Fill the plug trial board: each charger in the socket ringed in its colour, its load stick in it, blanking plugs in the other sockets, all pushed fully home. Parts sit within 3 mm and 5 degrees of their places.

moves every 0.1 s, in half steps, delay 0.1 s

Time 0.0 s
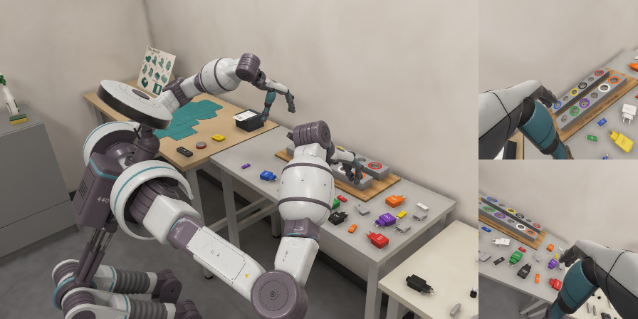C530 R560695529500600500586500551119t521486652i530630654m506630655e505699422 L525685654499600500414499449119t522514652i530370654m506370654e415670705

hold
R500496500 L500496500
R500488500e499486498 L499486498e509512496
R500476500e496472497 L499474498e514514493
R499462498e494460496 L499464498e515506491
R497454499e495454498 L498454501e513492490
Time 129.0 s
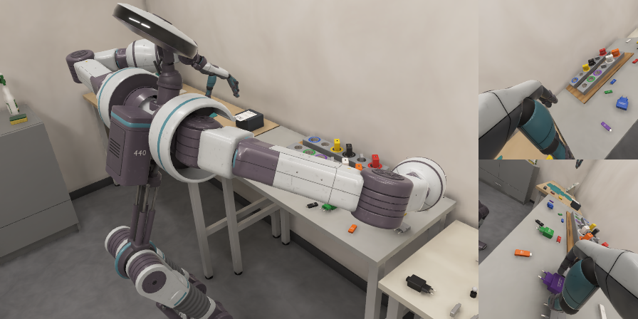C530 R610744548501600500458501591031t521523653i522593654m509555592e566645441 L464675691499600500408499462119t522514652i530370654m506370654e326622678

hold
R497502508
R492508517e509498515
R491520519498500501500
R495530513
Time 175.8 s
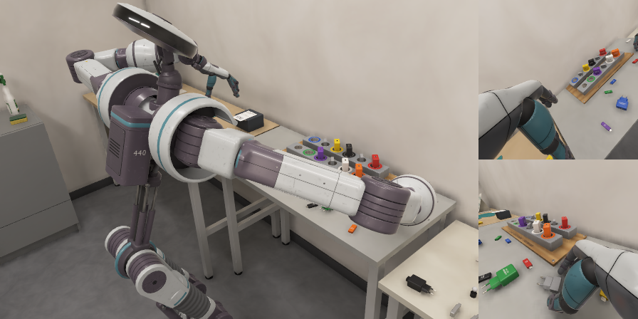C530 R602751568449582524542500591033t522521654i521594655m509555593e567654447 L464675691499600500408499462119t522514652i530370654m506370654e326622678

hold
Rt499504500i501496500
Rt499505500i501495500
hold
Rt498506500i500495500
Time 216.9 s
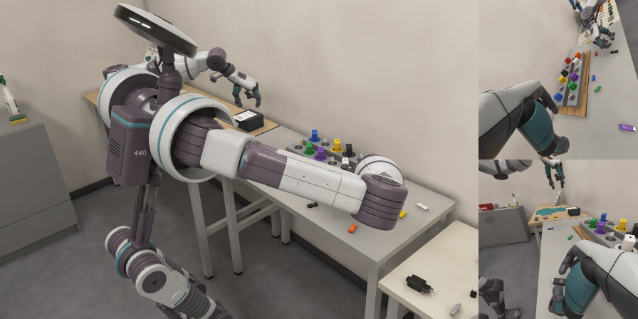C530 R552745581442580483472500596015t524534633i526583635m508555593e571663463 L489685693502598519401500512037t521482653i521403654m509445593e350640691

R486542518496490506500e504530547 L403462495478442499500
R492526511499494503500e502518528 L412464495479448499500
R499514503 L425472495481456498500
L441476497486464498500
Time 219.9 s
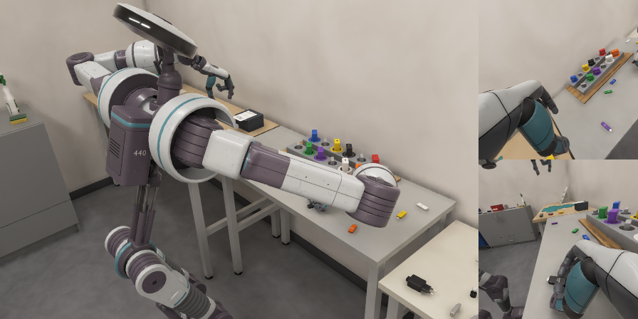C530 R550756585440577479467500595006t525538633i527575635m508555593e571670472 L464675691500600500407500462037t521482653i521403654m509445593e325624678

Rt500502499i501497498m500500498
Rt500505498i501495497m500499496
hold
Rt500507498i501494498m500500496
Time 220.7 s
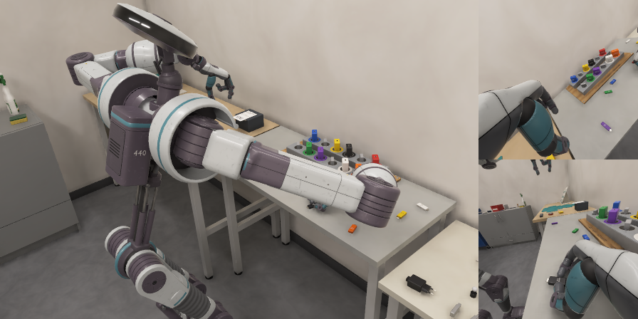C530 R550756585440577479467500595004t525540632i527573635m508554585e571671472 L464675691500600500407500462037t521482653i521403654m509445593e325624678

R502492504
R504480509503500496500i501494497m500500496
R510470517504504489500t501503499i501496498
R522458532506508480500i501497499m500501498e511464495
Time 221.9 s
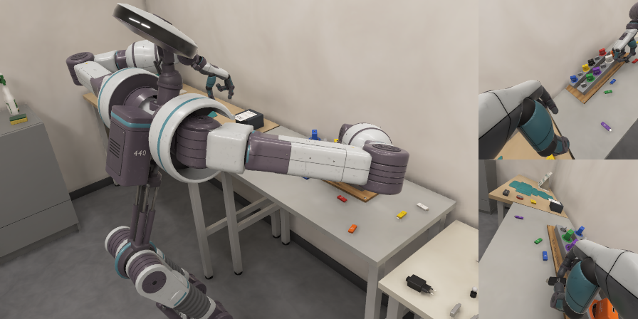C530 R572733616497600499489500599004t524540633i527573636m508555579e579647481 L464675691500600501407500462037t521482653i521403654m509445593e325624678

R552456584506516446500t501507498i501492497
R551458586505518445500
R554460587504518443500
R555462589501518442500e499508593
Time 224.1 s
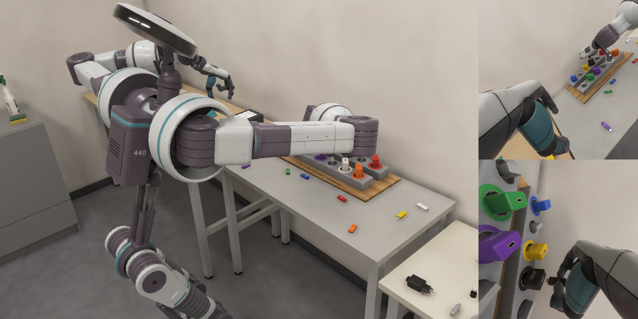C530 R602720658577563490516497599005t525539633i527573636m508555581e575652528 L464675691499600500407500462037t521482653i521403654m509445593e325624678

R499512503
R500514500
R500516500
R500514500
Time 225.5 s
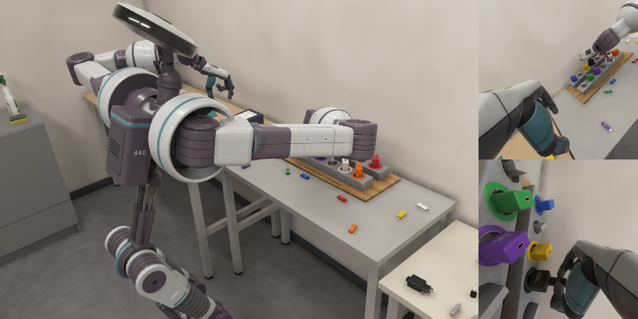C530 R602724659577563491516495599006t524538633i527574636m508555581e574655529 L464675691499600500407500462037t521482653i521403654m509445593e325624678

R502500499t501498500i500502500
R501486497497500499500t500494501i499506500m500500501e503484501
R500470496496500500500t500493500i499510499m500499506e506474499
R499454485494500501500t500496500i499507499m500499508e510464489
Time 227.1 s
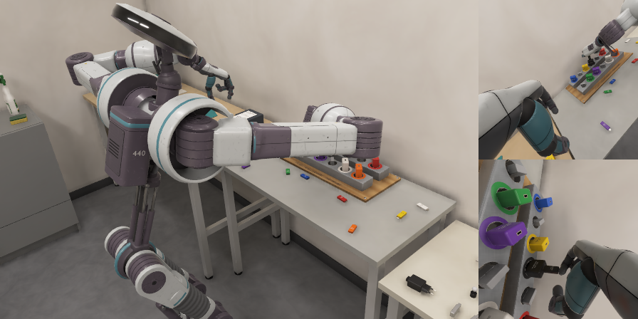C530 R602719652577563489516499599014t525534633i526581633m508554593e576650523 L464675691500600501407500462037t521482653i521403654m509445593e325624678

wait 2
Ri499505505
R503524501
R503518501t499497500i498510504
R502508499t500493501i498515504
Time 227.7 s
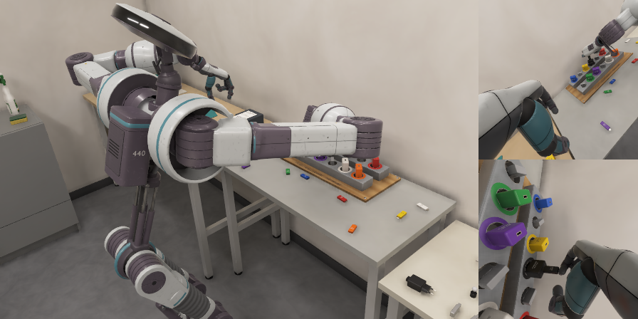C530 R602719652577563489516499599014t525534633i526581634m508554593e577650523 L464675691500600501407500462037t521482653i521403654m509445593e325624678

R495486498496504506500t499490502i497520503e503480501
R483460497499508516500t496489507i496523508e505468497
R468444493505514529500t496489512i497515510e506466493
R451452485510520540500t498489515i498506514e504480485
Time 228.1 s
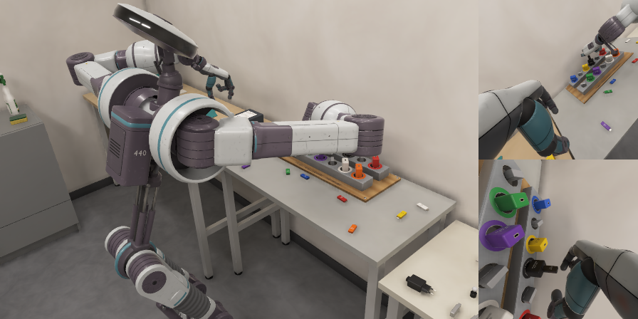C530 R600714651572568486519500598037t522522638i522604641m508554593e578646522 L464675691499600500407500462037t521482653i521403654m509445593e325624678

R439474478513524547500t500492513i500497511e503498479
R438494476516526552500t503496507e503516474
R438512476518528553500t503499503e502530466
R440520475520528552500e500538458
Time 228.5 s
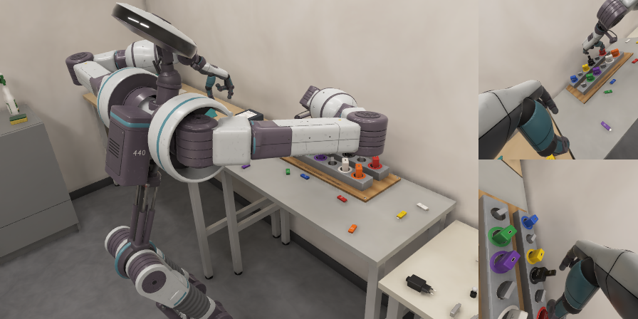C530 R586710647543589485535499594047t522512653i521605654m508554593e578648517 L464675691500600500407500462037t521482653i521403654m509445593e325624678

R437524474524528551500t501499500e499544450
R436532472526528550500t498499500e497554442
R435534471529528548500e493560433
R436536472531526547500e488564426
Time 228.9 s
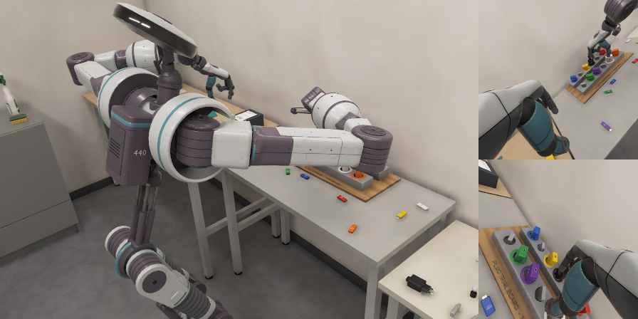C530 R574715643512599493550500586047t523512653i521604655m508554593e578655509 L464675691500600500407500462037t521482653i521403654m509445593e325624678

R436538472535526546500e482568420
R435544471536526543500e476574416
R435550469537526542500e467582411
R435560469540526539500e456590410
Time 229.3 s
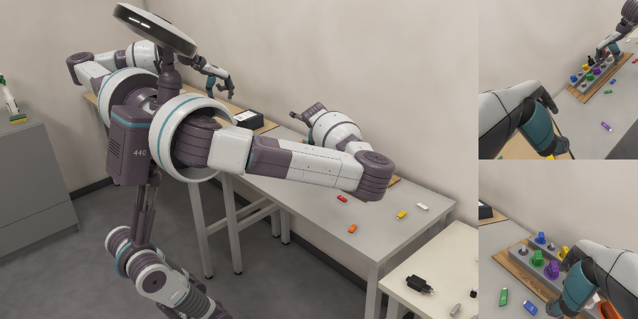C530 R559722638482597517566499575047t522512653i521604655m508554593e575668494 L464675691500600500407500462037t521482653i521403654m509445593e325624678

R440572471538524535500e448594416
R449582475533520529500e444592431
R464580484525514519500e448578451
R477570493514508511500
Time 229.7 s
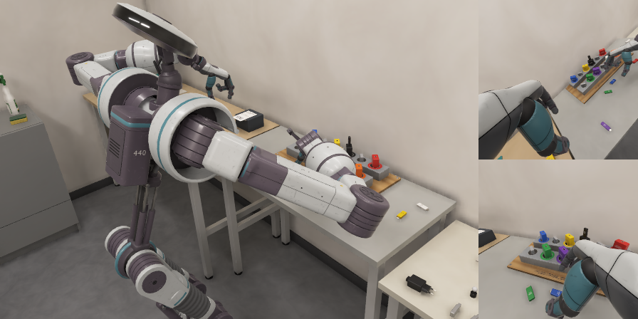C530 R546736633463581546578500562047t522512653i521604655m508554593e563689475 L464675691500600500407500462037t521482653i521403654m509445593e325624678

R490552498507504506500
R497538499503502501500
R497522499
hold
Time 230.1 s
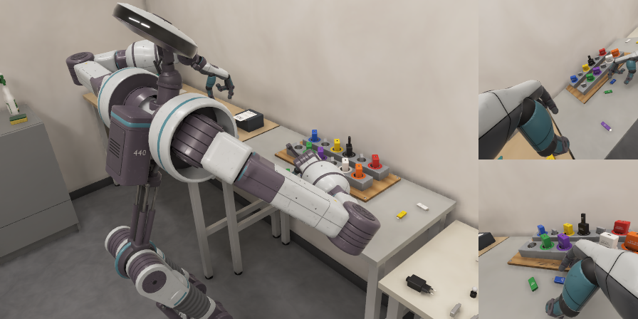C530 R544745633462577551580499560047t522512653i521604655m508554593e559695474 L464675691500600500407500462037t521482653i521403654m509445593e325624678

L500500500
hold
R500502500
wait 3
R503510501
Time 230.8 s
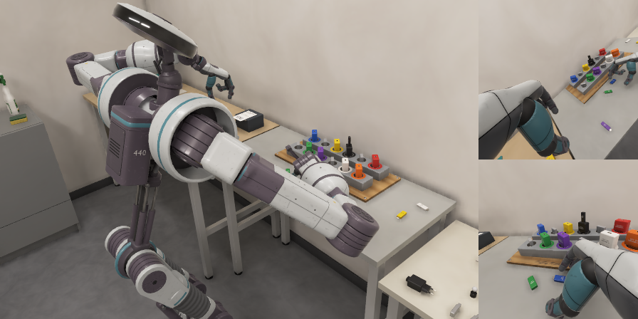C530 R543746633462577551580499560047t522512653i521604655m508554593e559695474 L464675691499600500407500462037t521482653i521403654m509445593e325624678

R504520503501502502500
R504528503
R500526500
R493516494
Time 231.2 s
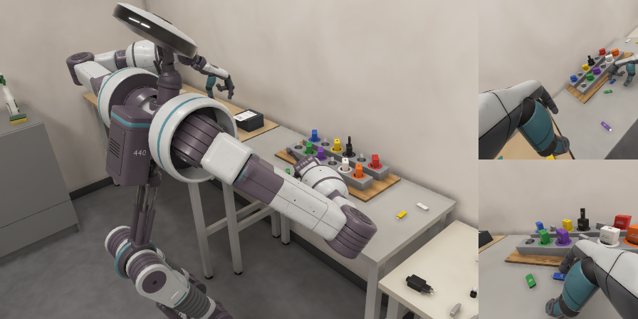C530 R544750633462577552580500559047t522512653i521604655m508554593e557697474 L464675691499600500407500462037t521482653i521403654m509445593e325624678

R486508489e496502491
R481504487
R481502487
R481502487t498499500
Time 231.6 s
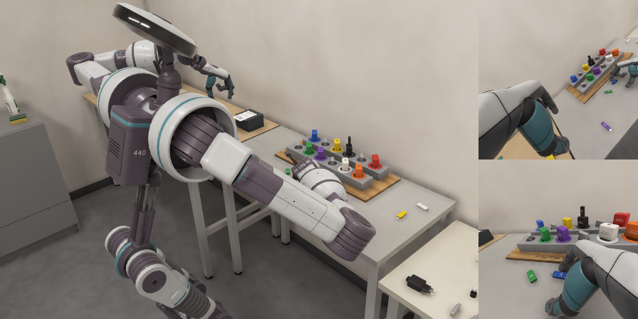C530 R541751631462577552581500559047t523512653i522604655m508554593e557697473 L464675691500600500407500462037t521482653i521403654m509445593e325624678

R482502486
R483502488
R484502490t498499499
hold
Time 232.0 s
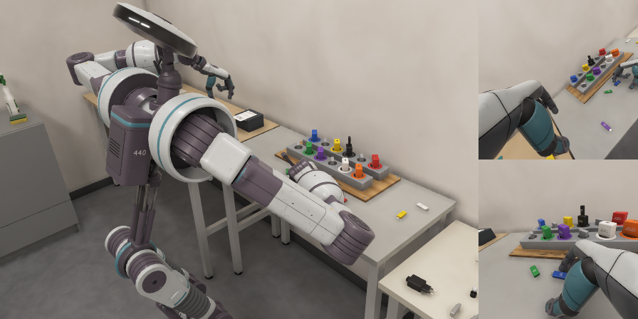C530 R538751629462577552581500559047t522512653i522604655m508554593e555699470 L464675691500600500407500462037t521482653i521403654m509445593e325624678

Rt497499499
Ri499500500
hold
Rt498499500
R500498500t500502497i500496494
R500488500t501506491i501493489
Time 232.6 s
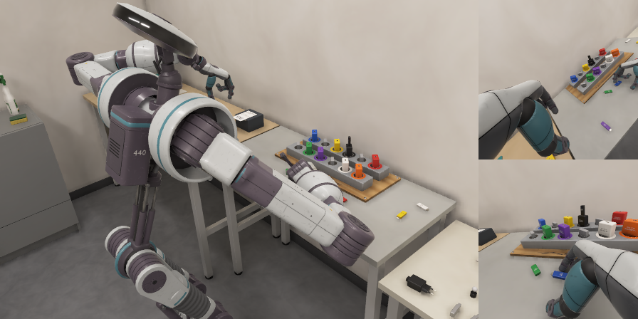C530 R537751628462577552581500559046t521512652i521603654m508554593e555699470 L464675691499600500407500462037t521482653i521403654m509445593e325624678

R506480504t503510483i503491484
R516478506t503509484i503492486
R519488509t501508489i502491491
R517498508t500509496i501490497
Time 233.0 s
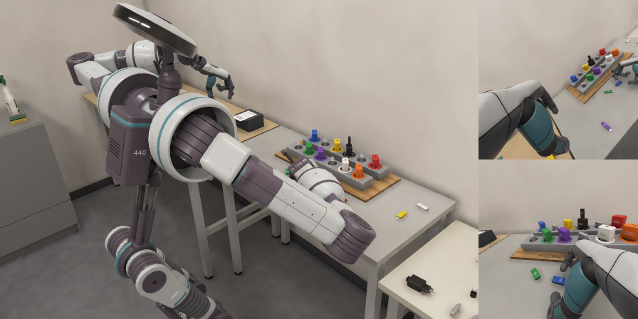C530 R539747629462577552581500559030t524523636i524592637m508554593e556698470 L464675691499600500407500462037t521482653i521403654m509445593e325624678

R510506507t500510499i501494500e507494506
R506506504t501505498i501494498m500500499
R501506502t500494500i500499500m500500501
R496506502t500495500i500499500
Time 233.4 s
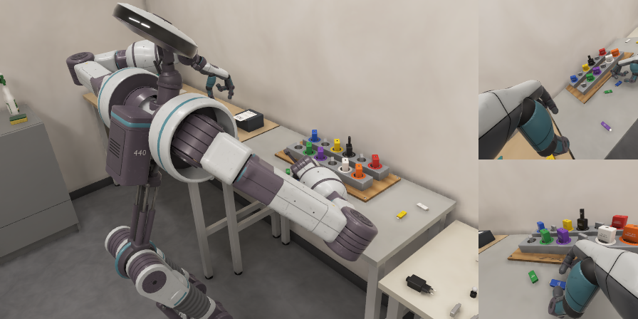C530 R541748630462577552580500559018t524531633i526583634m508554592e557696472 L464675691499600500407500462037t521482653i521403654m509445593e325624678

R495508503t500500501i500500501m500500501
R497508504t500504500
R498508505t500505500
R498506505t500504499i500496499m500500499
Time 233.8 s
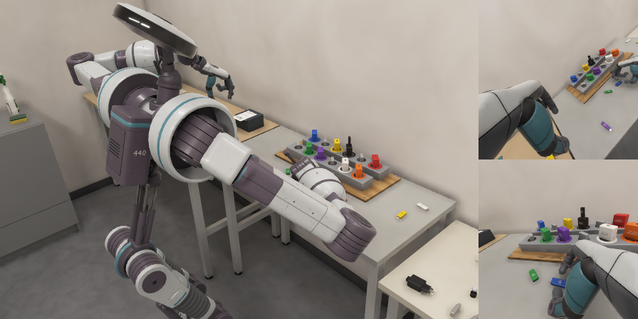C530 R540750631462577552581500559018t524530633i526583635m508554593e557697472 L464675691499600500407500462037t521482653i521403654m509445593e325624678

R497506504t501509497i502490496m500500496
R498506501t500502500i500501500m500500499
R498506501m500500501
Ri499506502
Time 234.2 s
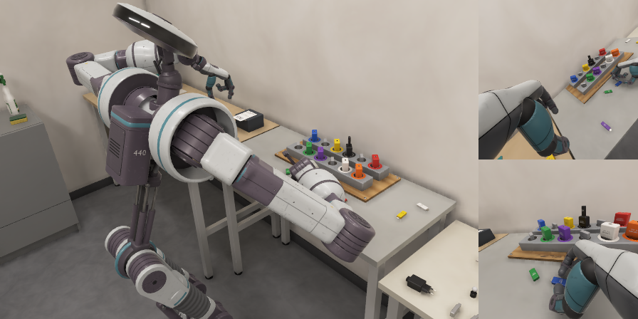C530 R540751631462577552580500559010t525536632i526579634m508554591e556698473 L464675691499600500407500462037t521482653i521403654m509445593e325624678

hold
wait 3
R504500503500502500500
R506504504500506500500
R509514505499510498500
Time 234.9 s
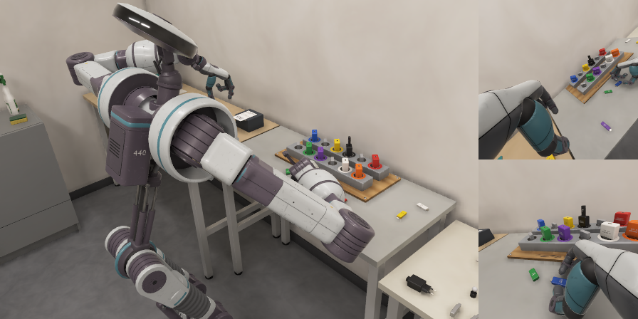C530 R540751632463577552582500558014t524534633i526583635m508554593e556699473 L464675691499600500407500462037t521482653i521403654m509445593e325624678

R506522504499510498500
R504524503
R501518502500504500500
R500512500
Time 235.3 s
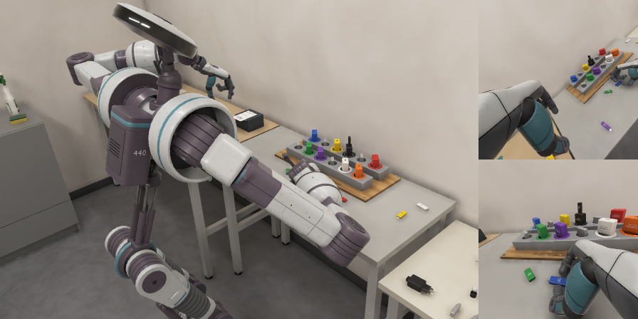C530 R542755633466577554584500554014t524534633i526583635m508554593e553703474 L464675691499600500407500462037t521482653i521403654m509445593e325624678

hold
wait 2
Rt499501500i500499500
Rt499504500i500496500
hold
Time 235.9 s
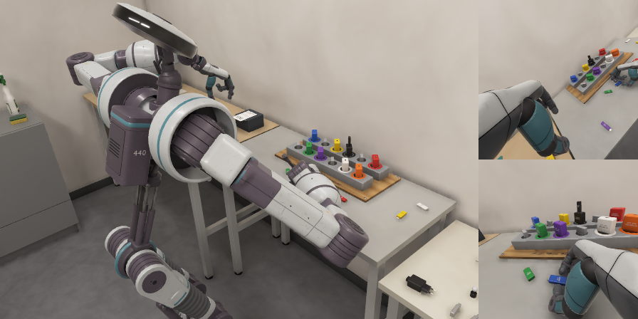C530 R541756633466577554584500553014t525535633i526582635m508554593e553704474 L464675691499600500407500462037t521482653i521403654m509445593e325624678

Ri500496501
Ri501496501
Ri501495500
Rt499502501i501495500
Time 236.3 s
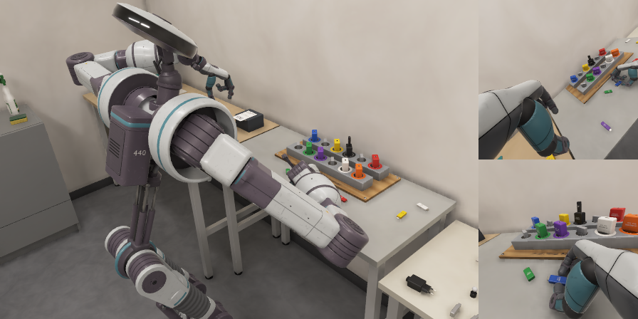C530 R541756633466577554585500553007t525538633i527577636m508554593e552704474 L464675691499600500407500462037t521482653i521403654m509445593e325624678

Ri500495500
Rt499499500i500499499
Rt499502499i500497498m500500498
Rt500504498i501495497m500499496
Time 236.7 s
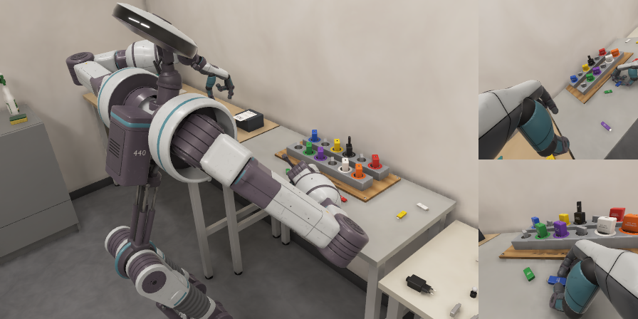C530 R541756633466577554585500553005t525538633i527574635m508554593e553704474 L464675691499600500407500462037t521482653i521403654m509445593e325624678

Rt500506498
Rt500507498i501494498m500500496
Rm500500496
Rm500500496
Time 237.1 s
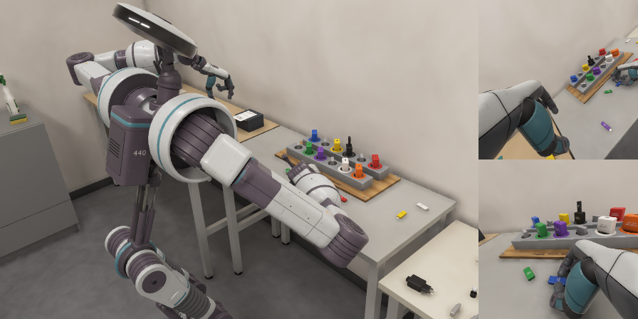C530 R541756633466577554585500553004t525540632i527573635m509554588e552704474 L464675691500600500407500462037t521482653i521403654m509445593e325624678

Ri501494497m500500496
Rm500500496
hold
R501500502m500500496
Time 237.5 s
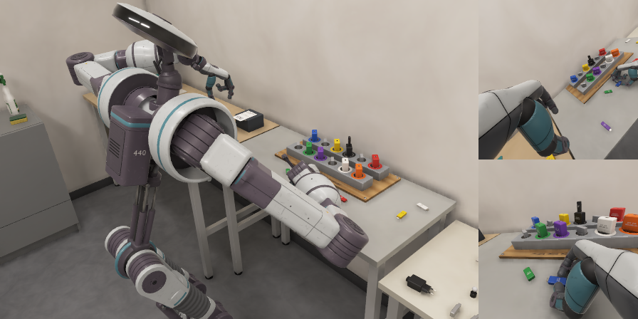C530 R541756633466577554585500553004t525540632i527573635m509554582e552704474 L464675691500600500407500462037t521482653i521403654m509445593e325624678

R501496502
R501488502
R501480502t500504499i501495498m500502498
R503464505496498497500t500502500i501497499m500502499e522476510
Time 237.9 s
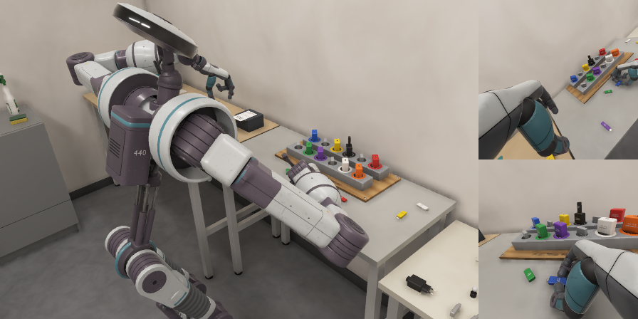C530 R542754633466577554585500553004t525540632i527573635m509554579e553703474 L464675691499600500407500462037t521482653i521403654m509445593e325624678

R505442515492494493500m500501501e537460527
R513422533483490488500t500503499e552442555
R517416551474484483500t500504498i500496498e560430587
R523416569467478476500t500505498i500495498e561418617
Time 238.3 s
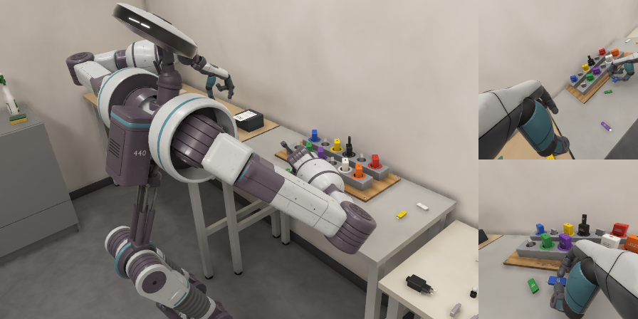C530 R544740638470584544581498558005t524539633i527573636m509555580e562693484 L464675691499600501407500462037t521482653i521403654m509445593e325624678

R524426579461474469500t501506498i501494497m500501499e555412640
R527434587459472464500
R527444587460472461500t501507498i501493497
R527452587462472461500m500500499
